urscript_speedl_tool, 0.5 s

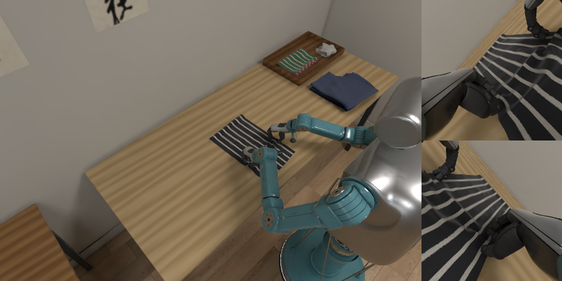R 318 1202 971, -2 100 2, -80 -3 60, 26, tips 15 27 125, 21 67 125, 4 67 125. L 172 1202 828, -1 100 2, 58 2 -81, 21, tips 15 -29 124, 21 -64 125, 4 -65 125. Base. Camera 1223, -1 78 63, 100 2 0

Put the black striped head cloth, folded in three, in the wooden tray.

speedl(in_tool([0.001, 0.001, 0.000, 0.01, 0.00, 0.00]), a=5) # right
rq_move(142) # right
set_thumb([0.000, -0.014, 0.000]) # right
set_index([0.000, 0.014, 0.000]) # right
set_middle([0.000, 0.014, 0.000]) # right
speedl(in_tool([0.000, -0.008, 0.000, 0.00, 0.00, 0.00]), a=5) # left
rq_move(150) # left
set_thumb([0.000, 0.018, 0.000]) # left
set_index([0.000, -0.018, 0.000]) # left
set_middle([0.000, -0.017, 0.000]) # left
set_base([0.000, 0.000, 0.000])
